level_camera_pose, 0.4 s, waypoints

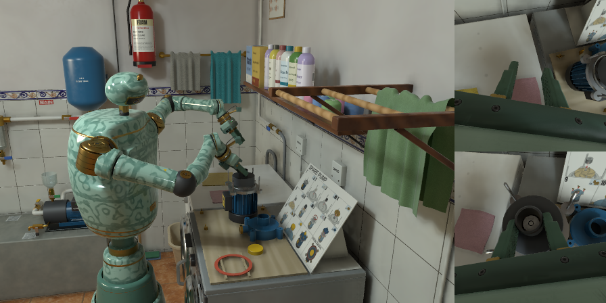R 62 564 1600, 59 72 37, 54 -1 -84, 39. L 67 498 1864, 60 79 -16, -26 1 -97, 37. Base. Camera 797, 0 28 96, 100 0 0
R515641650559572537554499416039 L517625716560579484474501403037 B500500500

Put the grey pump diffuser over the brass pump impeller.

R515644650559572537554499416029
